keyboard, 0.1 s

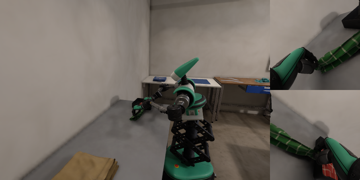R 108 611 1402, -22 97 11, -85 -25 46, 0, tips 14 48 120, 19 59 125, 4 57 124, -12 53 122, -28 55 109. L 1 616 1210, -23 96 12, 85 26 -46, 0, tips 18 -49 121, 20 -61 127, 4 -53 124, -13 -50 122, -27 -52 110. Base. Camera 681, 0 29 96, 100 1 0

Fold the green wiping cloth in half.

R> d2 L> d4 f1 s1
